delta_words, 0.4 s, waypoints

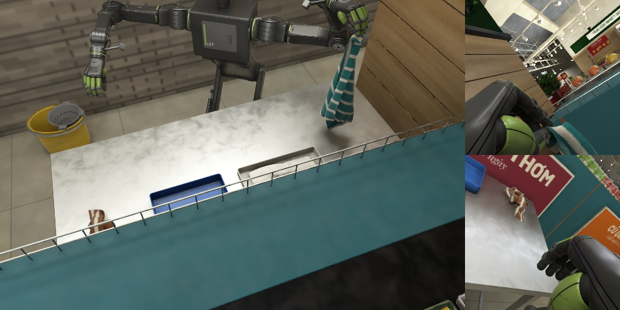R -582 1114 1286, -3 95 -30, -8 -30 -95, 49, tips 15 15 124, 21 79 125, 4 78 125, -13 79 122, -27 81 110. L 412 795 1195, 38 65 -66, -32 76 56, 0, tips 14 -45 121, 20 -56 126, 4 -50 123, -12 -48 122, -28 -50 109. Base. Camera 2164, -2 77 64, 100 2 0

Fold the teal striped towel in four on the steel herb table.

R right 1 up 1 away 1 tipaway 0 close 1t500500500i500500500m500500500r500500500l500500500 L right 2 away 1 tipaway 0t505481491i500516494m500503498r500500500l500500500 B513465535
